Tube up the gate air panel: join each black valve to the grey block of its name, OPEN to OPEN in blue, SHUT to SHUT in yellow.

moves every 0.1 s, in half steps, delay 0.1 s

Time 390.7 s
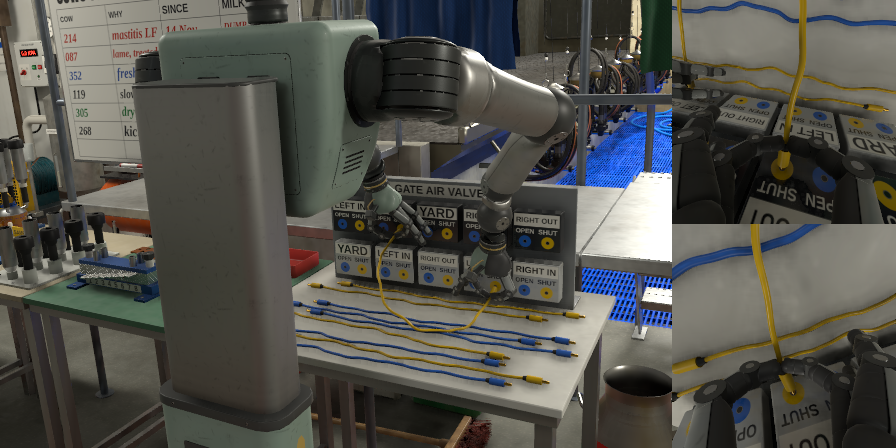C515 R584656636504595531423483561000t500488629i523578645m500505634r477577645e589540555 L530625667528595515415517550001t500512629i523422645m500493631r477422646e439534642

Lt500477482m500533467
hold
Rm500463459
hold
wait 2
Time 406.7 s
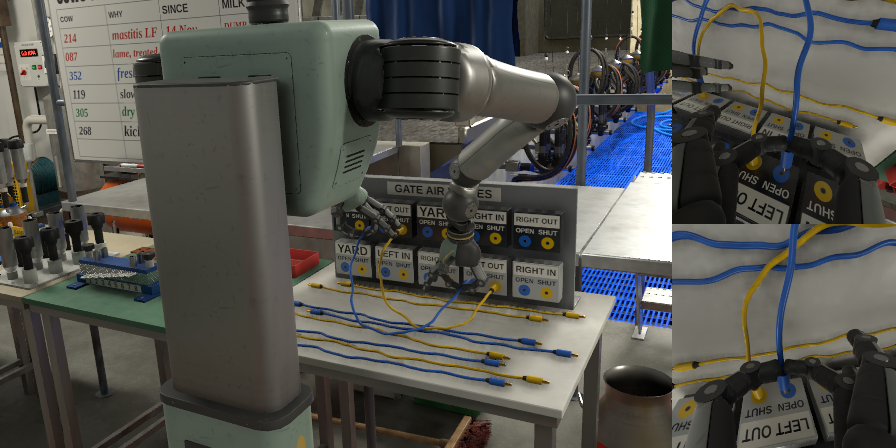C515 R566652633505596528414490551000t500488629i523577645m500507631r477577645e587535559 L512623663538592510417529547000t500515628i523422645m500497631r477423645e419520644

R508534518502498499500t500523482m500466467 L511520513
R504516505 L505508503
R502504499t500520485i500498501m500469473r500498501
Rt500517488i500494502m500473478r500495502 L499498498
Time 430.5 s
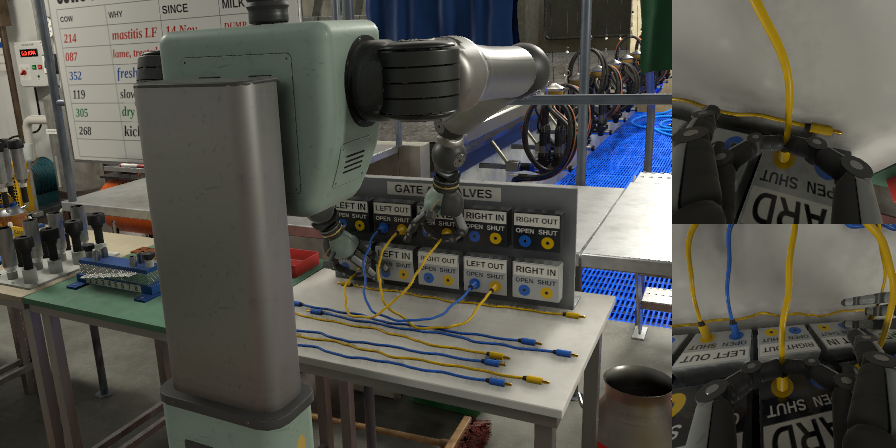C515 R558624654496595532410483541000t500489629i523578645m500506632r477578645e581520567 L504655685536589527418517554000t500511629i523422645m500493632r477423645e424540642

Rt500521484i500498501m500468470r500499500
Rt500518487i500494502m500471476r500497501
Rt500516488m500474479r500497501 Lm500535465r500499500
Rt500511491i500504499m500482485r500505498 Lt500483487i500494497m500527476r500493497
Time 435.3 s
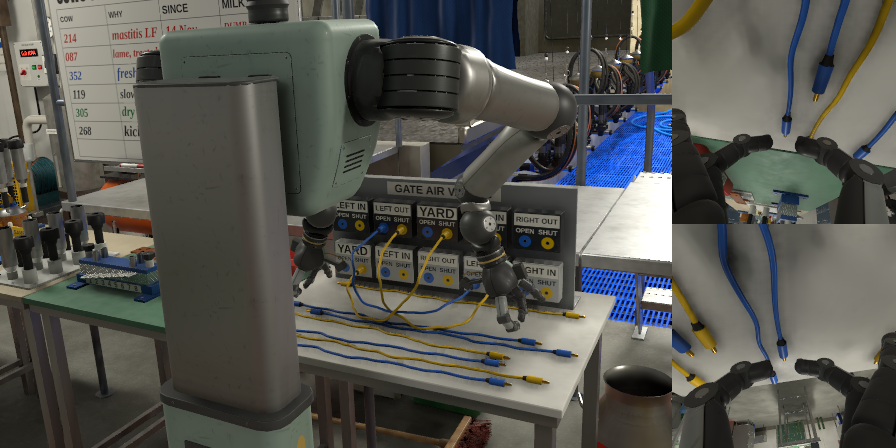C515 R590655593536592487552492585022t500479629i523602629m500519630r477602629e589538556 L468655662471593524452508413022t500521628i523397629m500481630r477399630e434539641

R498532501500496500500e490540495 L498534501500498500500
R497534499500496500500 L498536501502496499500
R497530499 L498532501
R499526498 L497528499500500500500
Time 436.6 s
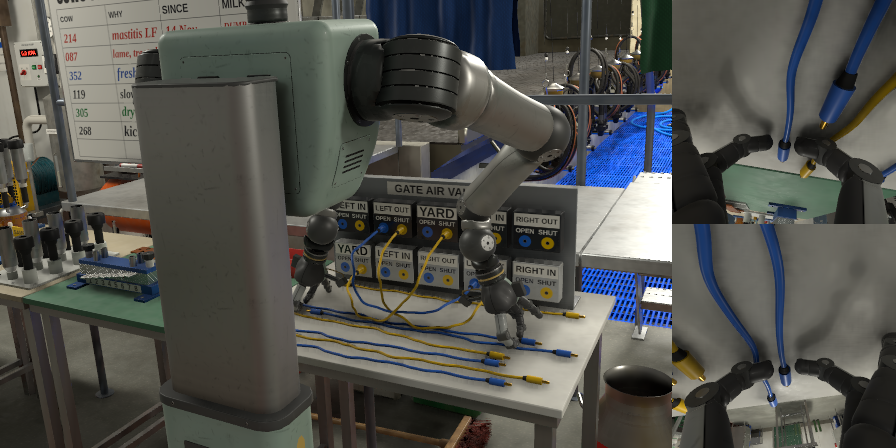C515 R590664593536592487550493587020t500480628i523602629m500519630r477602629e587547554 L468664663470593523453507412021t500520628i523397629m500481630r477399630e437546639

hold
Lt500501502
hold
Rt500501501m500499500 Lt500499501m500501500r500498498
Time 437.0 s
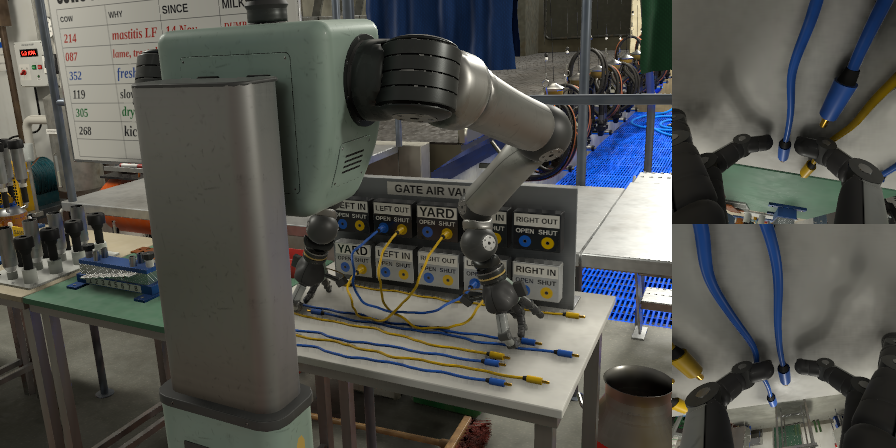C515 R590664593536592487550493587020t500480629i523602629m500519630r477602629e587547554 L468664663470593523453507412021t500520629i523397629m500481630r477399631e437546639

R503504497t500504500m500495500 L501504497t500496500m500505500
R503506497 L501506497
Rm500495500 L502506499m500505500r500498498
R504508499t500498501m500495501 Lt500497501m500505500
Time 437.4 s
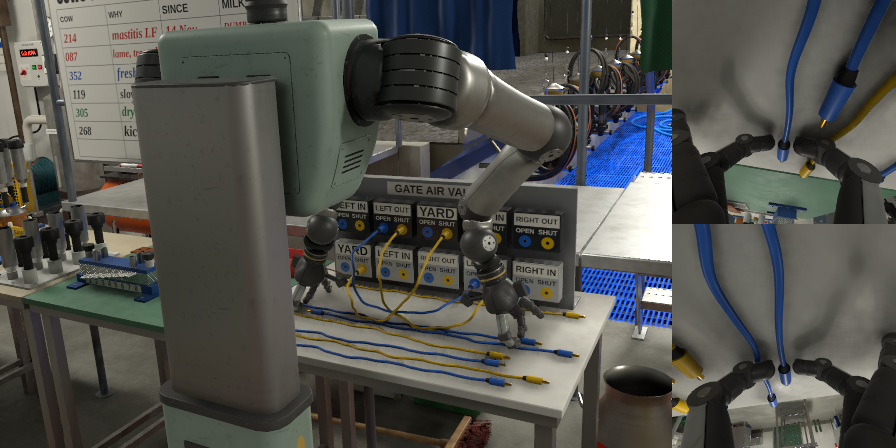C515 R590664592536592487550493587015t500483628i523602629m500515630r477602629e587547554 L468664662470593523453507412015t500517628i523397629m500485630r477399631e437546639

Rm500495500 Lm500505500
Rm500495500 Lt500498501m500505500
R504508499m500495500 L500504500t500498501m500505500
Rm500495500 Lt500497501m500505500
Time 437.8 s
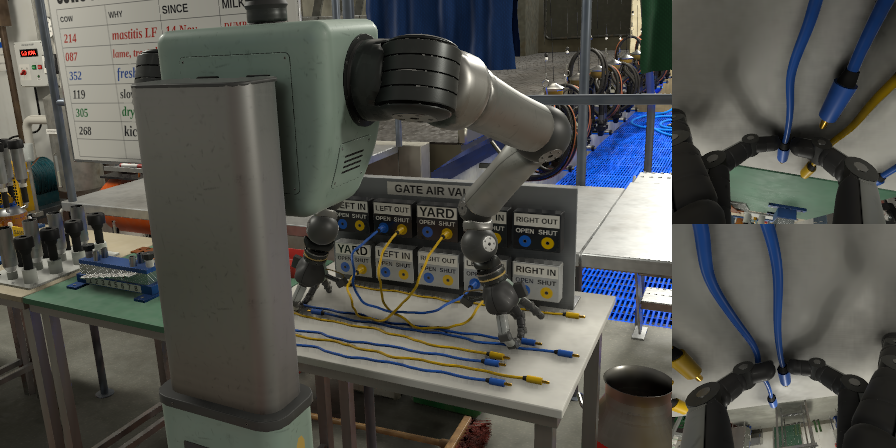C515 R590665592536592487550493587010t500482627i523602629m500510631r477602629e587547554 L468664663470593523453507412007t500515627i523397629m500490631r477400631e437546639

Rm500495500 Lt500499500i500502502m500506497r500499499
Rm500495500 Lt500495497i500505504m500512492r500502501
Rt500501502m500499500 Lt500491495i500506505m500517488r500505504
Rt500506499i500498502m500493495r500498502 Lt500490495i500506505m500517488r500506505
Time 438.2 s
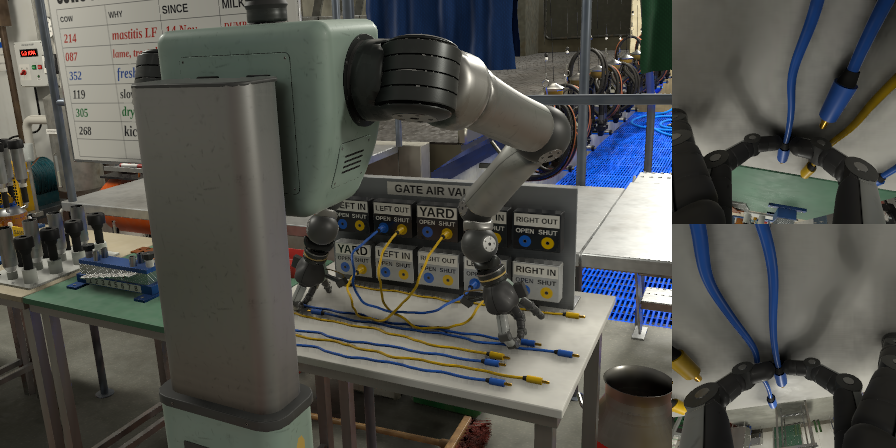C515 R591665593536592487550493587007t500481628i523602629m500505631r477602629e587547554 L468665663470593523453507412004t500514627i523400632m500493629r477403634e437546639

Rt500510497i500495505m500487491r500495505 Li500506505m500515490r500505503
Rt500515493i500494505m500479484r500494505 Lt500488494m500519486r500503502
R504508499t500521488i500494505m500472475r500494505 L500504500t500481488i500506505m500528475
Rt500524485i500494505m500470470r500494505 Lt500479486i500507505m500531472r500505503
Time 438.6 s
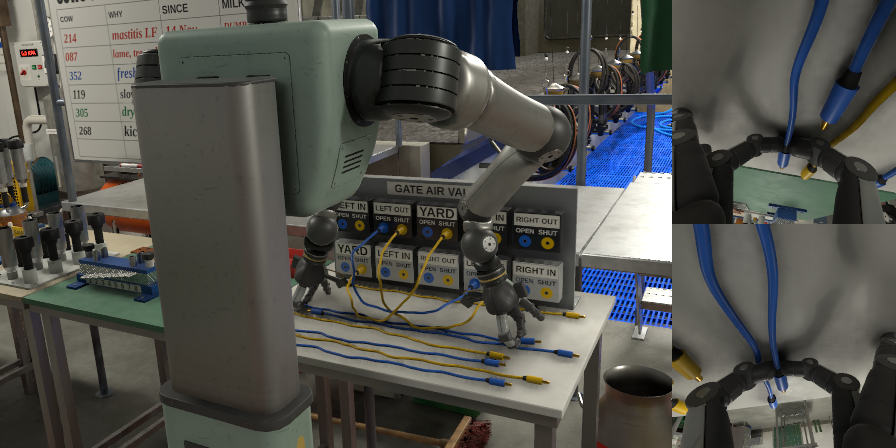C515 R590665592536592487550493587002t500483627i523600631m500503629r477598633e587547554 L468665663471593524453508412002t500513626i523402633m500493629r477409639e437546639

Ri500494505m500470470r500493505 L499504498i500507506
Rm500469470 Lt500479486i500508506m500531472
Ri500494505r500494504 Li500507505r500504502
R501508497i500493505r500494504 Li500508506m500532471r500504502
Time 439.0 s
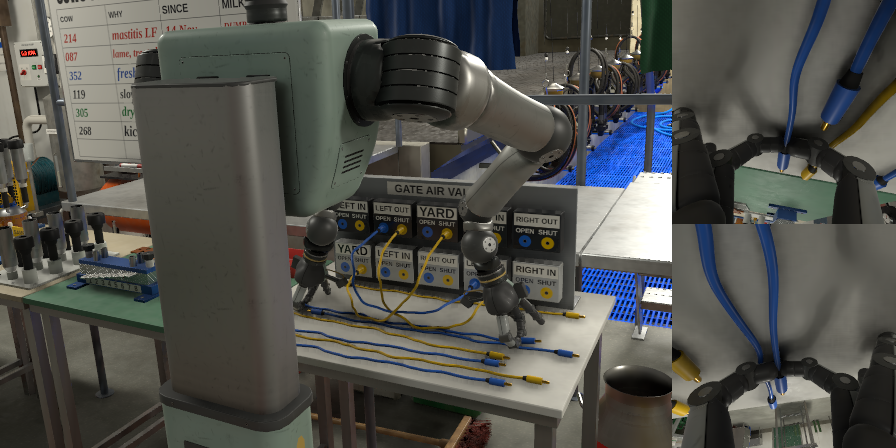C515 R590665592536592488549492587000t500485627i523600632m500503629r477590639e587547554 L468665663471593525453509412000t500512627i523403634m500493629r477414641e437546639

hold
Rt500523485i500492506m500468469r500496502 Lt500479485i500507505r500504502
Ri500494505
hold
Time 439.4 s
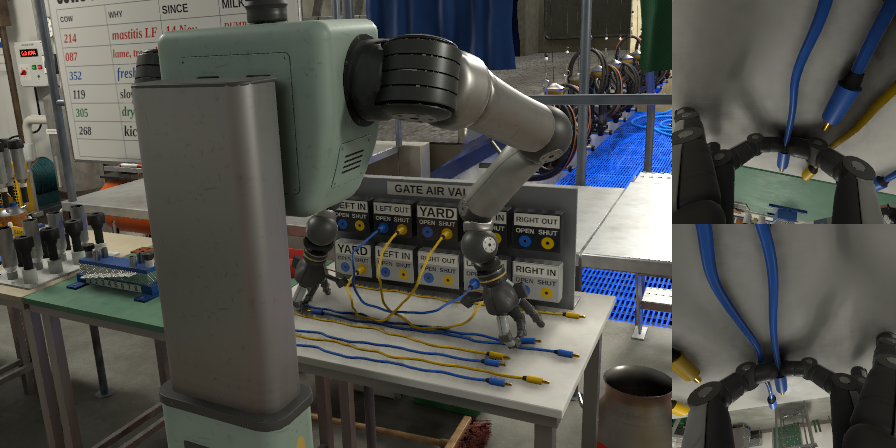C515 R590665592536592488549492587000t500485627i523599632m500503629r477585642e587547554 L468665663471593525453509412000t500511627i523404635m500493629r477418643e437546639

Rr500497501 Lm500533470r500503501
Ri500492506r500496502
R501502497 L496500495
R500484494498498501500i500492506r500496502 L496482493497502503500
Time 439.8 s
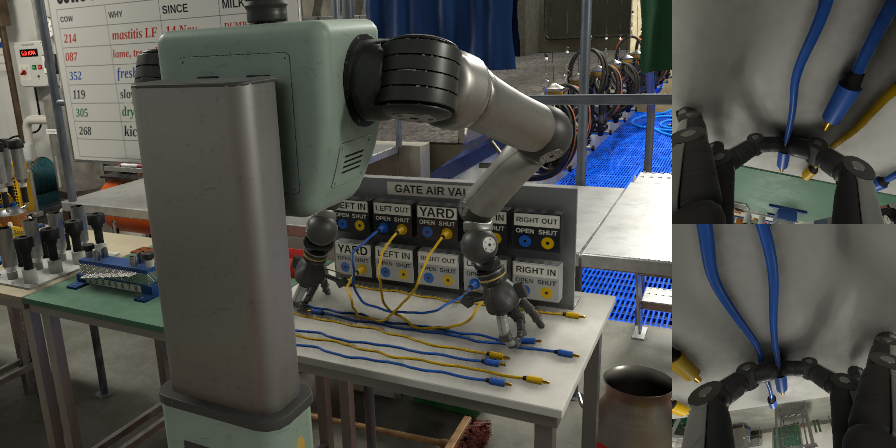C515 R590665592536592488549492587000t500485627i523598633m500503630r477582643e587547553 L468665663472593525453510412000t500511627i523405636m500493630r477421645e437546639

R498464486498494501500 L493458485497508503500
R493444471500486500500t500523484i500493505m500467468 L495434470498516501500i500503502r500501500e474456517
R488434456503476501500t500520487i500493504m500470473r500497501 L496420455500524500500t500481487m500530475r500503501e472446517
R487438447503470503500t500517490i500493504m500473479r500496501 L499422444502530499500t500484490i500499500m500526480r500504502e475450514
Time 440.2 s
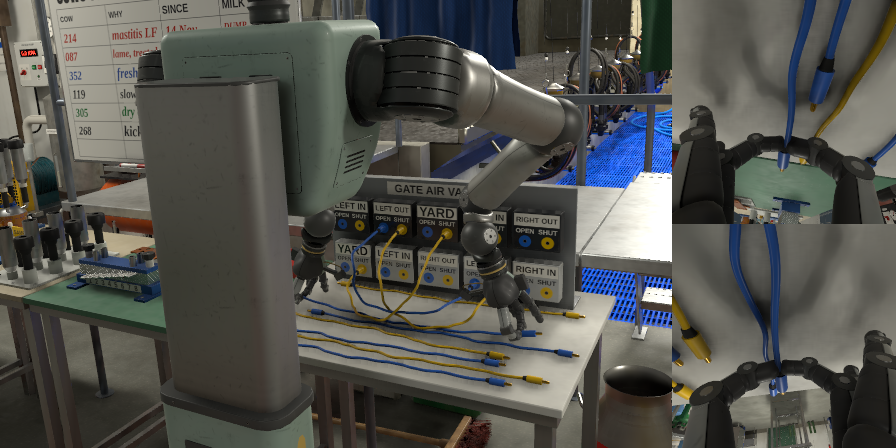C515 R589656589536593491542492590000t500486628i523590639m500504630r477579645e595539548 L468655659474593527446509417000t500511627i523414642m500494630r477422645e430537642

R491444451501466504500t500518489m500472477r500497501e541452458 L507428443501534497500t500483489i500498499m500527479r500502501e480456510
R494448462501464502500t500521486i500495502m500470472r500499500 L516436451499534498500t500481486m500530474r500499500
R495448477501464502500t500520487i500495502m500471474 L523438461499536498500t500479484i500498499m500532470
R496446487501466504500t500518489i500495502m500473478 L531440467499536498500t500478482m500534467
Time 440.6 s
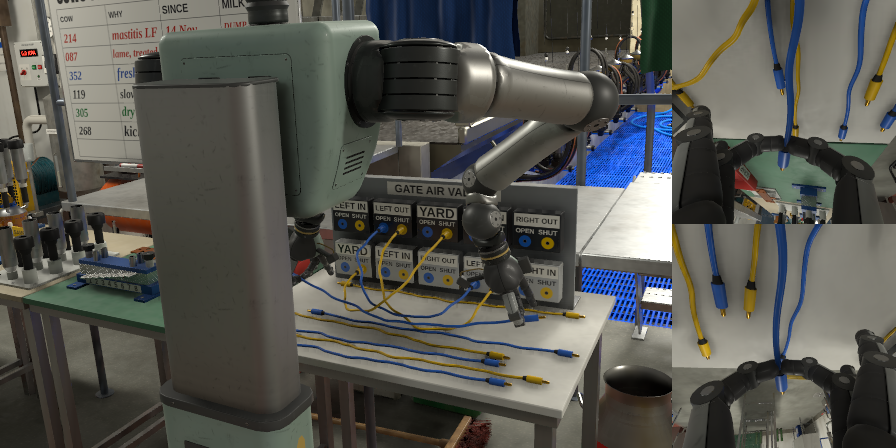C515 R587644580536593502517491598000t500486629i523583643m500504631r477575646e604529538 L470639648483593533426510433000t500512628i523413641m500494630r477424646e427528644

R496444493501466504500t500514491i500494503m500478483r500499501 L535444470502534499500t500478483
R497444497501464504500t500514492i500495502m500478484r500500501 L540446473501534497500i500499499
R497442499501464504500t500513492i500497501m500479485r500501500e516458459 L542446474501536497500
R497446503501466502500t500515491m500477483e516458465 L543452476499536498500e523456501
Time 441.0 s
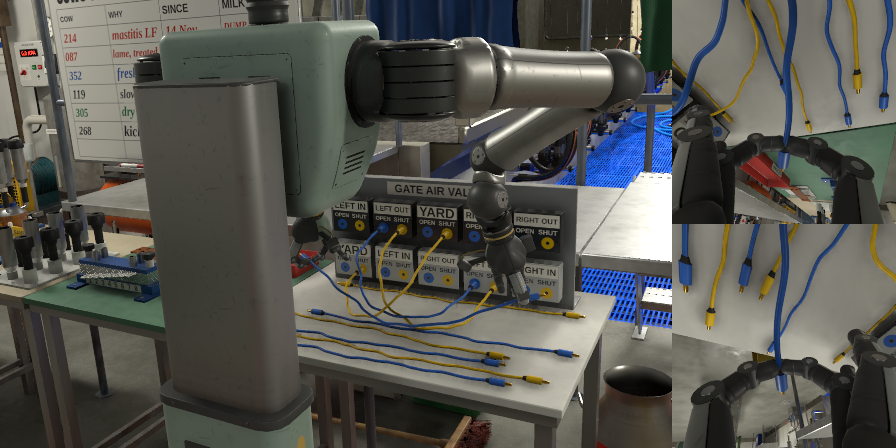C515 R587632579531594512491490599001t500486630i523576646m500504632r477576646e609520528 L479627642494593537411512455000t500511628i523413642m500494630r477423646e428521645

R498448507503466501500m500478483 L545458475499536498500e530448501
R495454510503466503500t500513492i500501500m500479485 L547468477501536497500e527462498
R493458511501464504500r500501499 L549478476501536497500e520482498
R491464511501464504500i500501500 L552488477501536497500
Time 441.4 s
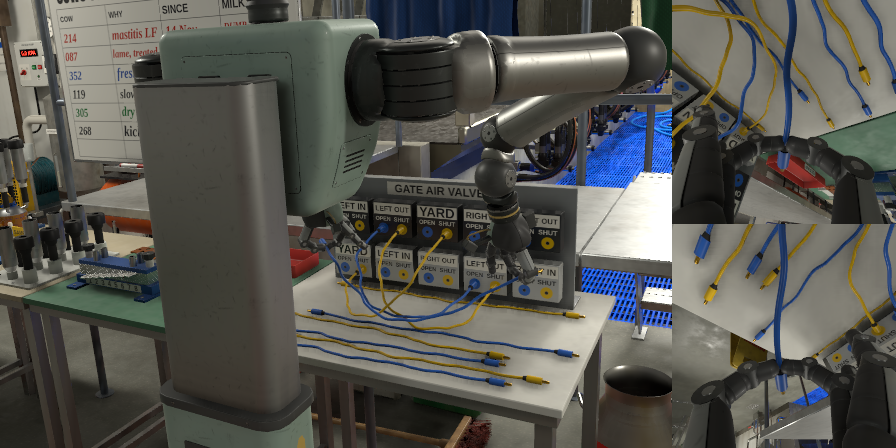C515 R586621581525595521465489593001t500485630i523577646m500504632r477576646e611514519 L489619637505593537403513482000t500511628i523416643m500494630r477423646e434513644

R490468514503466503500t500515490m500477482 L554496479501536496500e511514501
R489474518503466503500t500515491m500478483 L558506477501536496500e513522500
R488480521501464504500t500514492m500479485 L560516477501536496500
R486486523501464504500t500515490m500477482 L562526478501534497500
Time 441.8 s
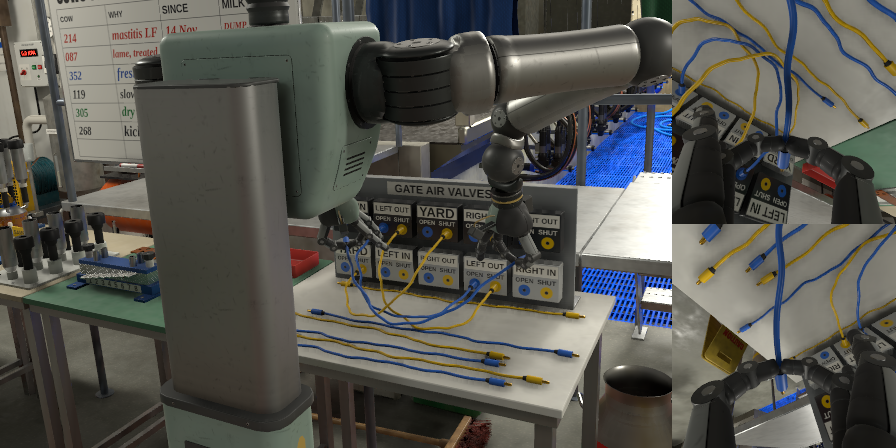C515 R584615585516595527442486581001t500486630i523577645m500504632r477577645e613512513 L502619633517592535401515509000t500511628i523416643m500494630r477423646e438516644

R488492529503464503500t500514491m500479484 L567540481501536497500
R494498540503466503500 L570548490501534496500
R501506548501470502500 L570558503501532496500e529536491
R509514560501474502500 L567566520501528497500
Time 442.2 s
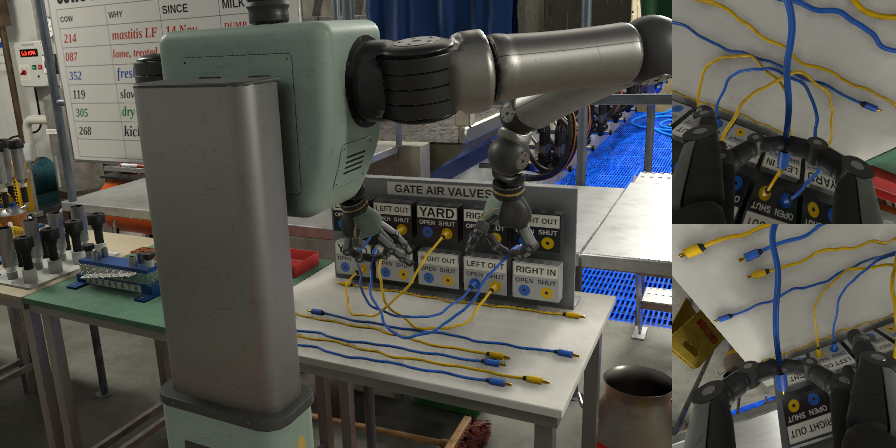C515 R582615592506595531424484563001t500486630i523577645m500504632r477577645e612512514 L518629629527592529407516534000t500511628i523416643m500494630r477423646e445524642

R517520568503480501500e490506547 L562568535501520497500
R527528571503486501500e487512552 L554572544499514498500
R531530572503492501500t500515490m500477482e483518560 L546570551499510498500
R533530569500494500500t500515491m500478483 L540566552501506497500
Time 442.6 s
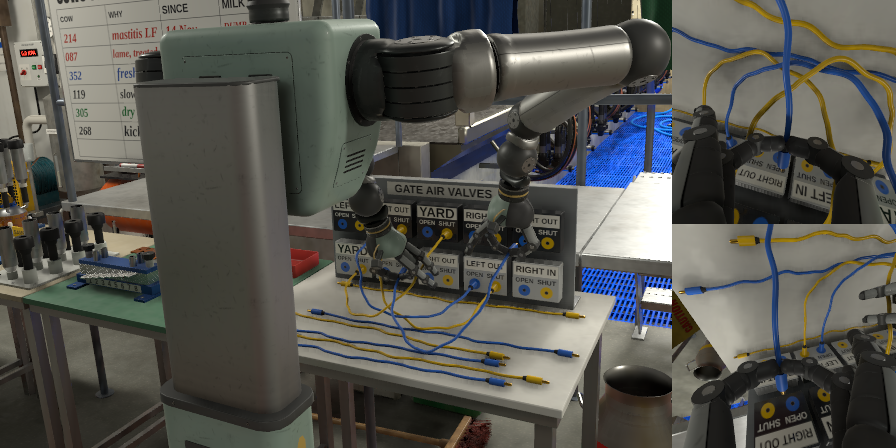C515 R587620607500595532416483552001t500486630i523577645m500504632r477577645e610514525 L532644637531592525413517547000t500511628i523416643m500494630r477423646e453533639

R530526562500496500500t500516489m500475480 L532556548
R523520547t500515490i500499500m500477482r500499501 L523542539501502497500
R514514529m500476481 L514528525
R504504513502500499500t500513492m500479485 L505512509
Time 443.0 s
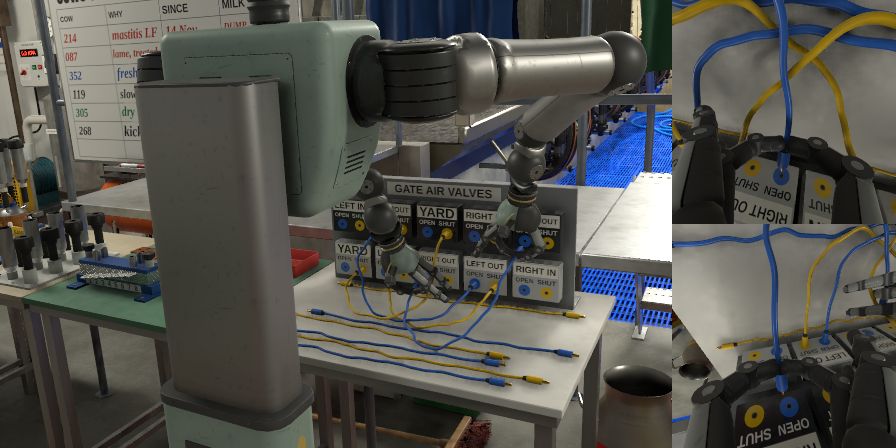C515 R594626620499595532415483550001t500486630i523577646m500504632r477577645e606518534 L539656647533591524415517549000t500511628i523416643m500494630r477423646e457541635

Ri500501500r500501500 L499502503500500500500
hold
Rm500479484
hold
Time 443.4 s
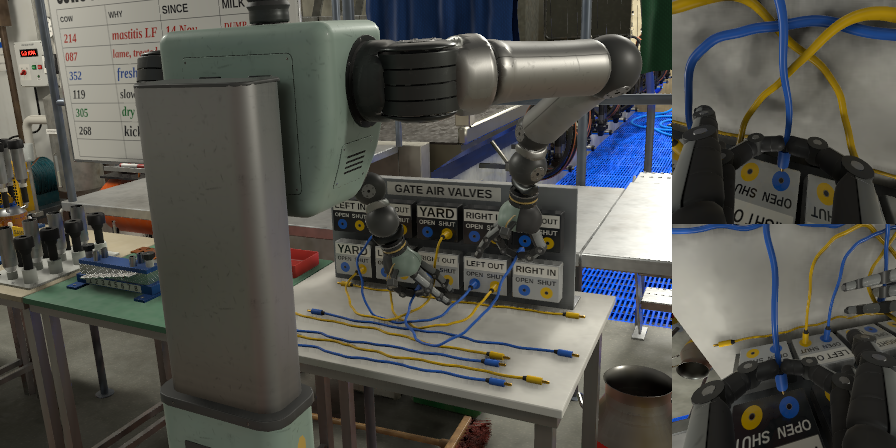C515 R594626621499595532415482550001t500486630i523577646m500504632r477578645e606518534 L539657648533591524415517549000t500511628i523416643m500494630r477423645e458541635

hold
R496498501
hold
hold
R501494508 L507500515500502500500
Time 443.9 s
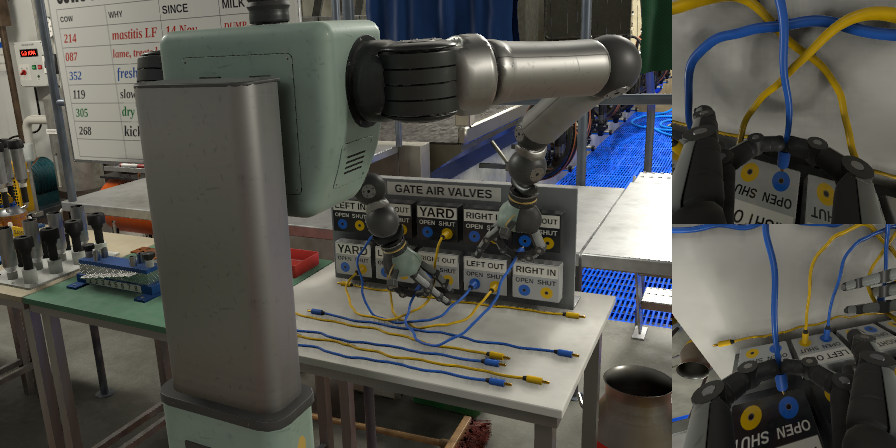C515 R594626621499595532415482550001t500486630i523577646m500504632r477578645e606518534 L539657648533591524415517549000t500511628i523416643m500494630r477423645e458541635

R504492518500498500500 L515500533500504500500e518500490
R505490523 L517500541500504500500
R507490521 L517498541500504500500
R505494517 L513498527e510518491
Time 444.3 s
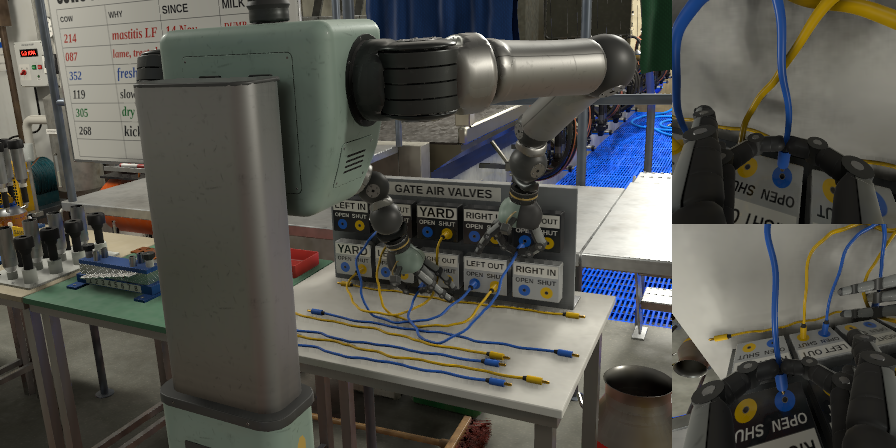C515 R596625625499595532415482549001t500486630i523577646m500504632r477578645e605518537 L543657655533591523416517552000t500511628i523416643m500494630r477423645e461541633

R505496515 L508496518e504518492
R504496513 L502498514
R506496513 L504496513
R504498507
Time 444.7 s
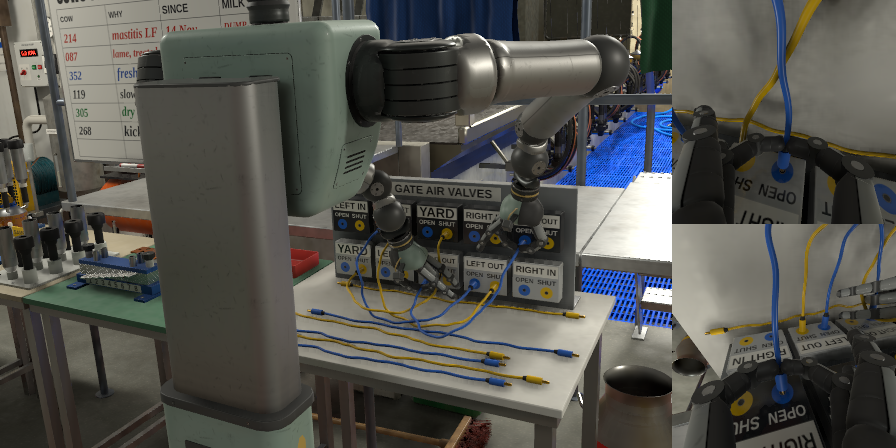C515 R597625628499595532415482549001t500486630i523577646m500504632r477578645e604518540 L545657658533591523416517552000t500511628i523416643m500494630r477423645e462544632

Rt500515490m500477482
Rt500517489m500474479
Rt500519487m500472475 L501498504
R499496504t500521484m500469471
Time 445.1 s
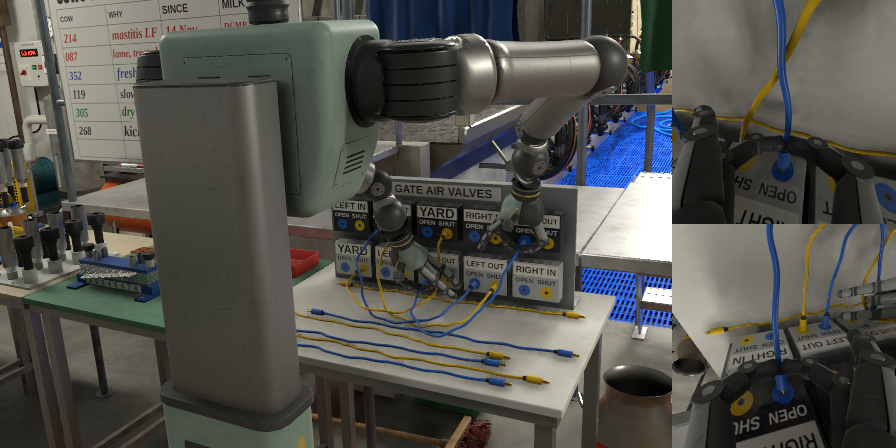C515 R598625628499595532415482549001t500486630i523577646m500504632r477578645e603519540 L545657658534591523416518552000t500511628i523416643m500494630r477423645e462544632

Rt500524481m500466465
R502494506t500525480m500465463 L499492504504500499500
R502490506 L499488504505500496500
R502488506 L500486506505498496500
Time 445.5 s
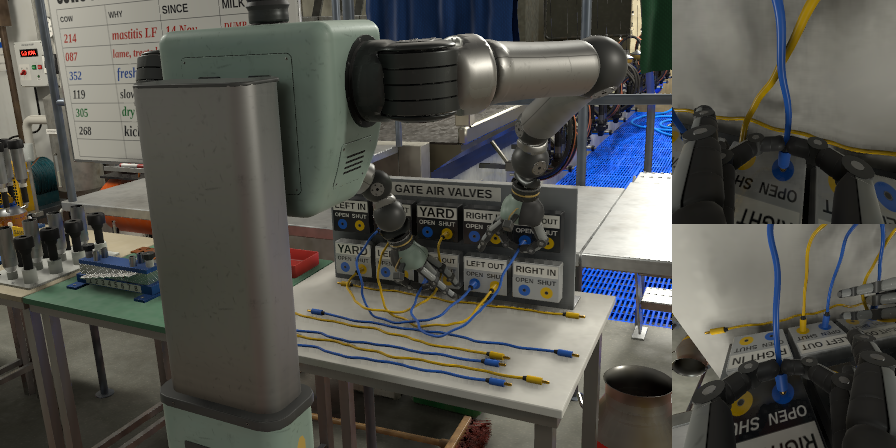C515 R598624628499595532415482549000t500486630i523577646m500504632r477578645e603519540 L545656659535591525417517553000t500511628i523416643m500494631r477423645e461543633

R502488508 L502486508505498496500
R505486509 L505484509505500496500
R506484513 L506484513
R507486515 L507486515t500477481
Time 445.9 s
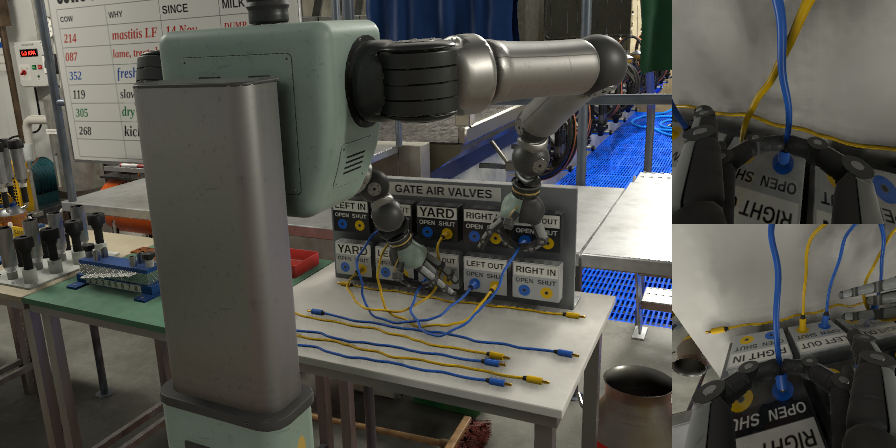C515 R598623629498595532415482549000t500486630i523577646m500504632r477578645e603518540 L545655659536589527417517553000t500512629i523416643m500493631r477423646e460543633

R506492511 L507488515
hold
hold
hold
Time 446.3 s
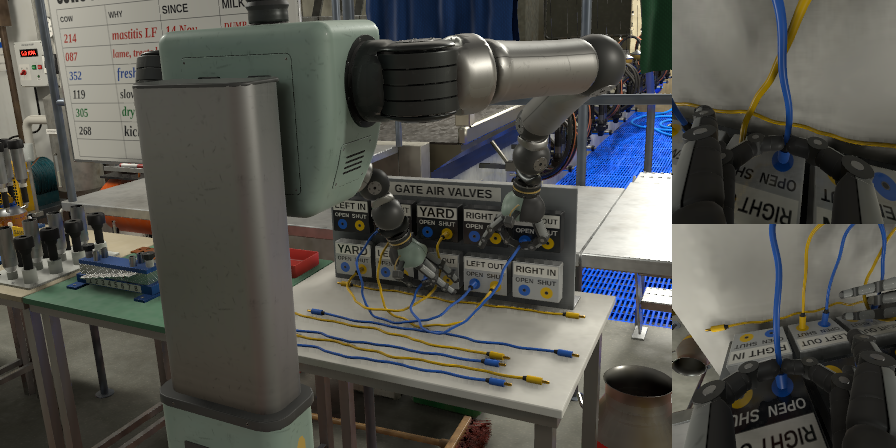C515 R598623629498595531415482549000t500486630i523577646m500504632r477578645e603518541 L545655660536590527417517553000t500512629i523416643m500493631r477423646e460543633

hold
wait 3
R507490515 L509486516
R510488520 L513484521
R512486525 L515482527
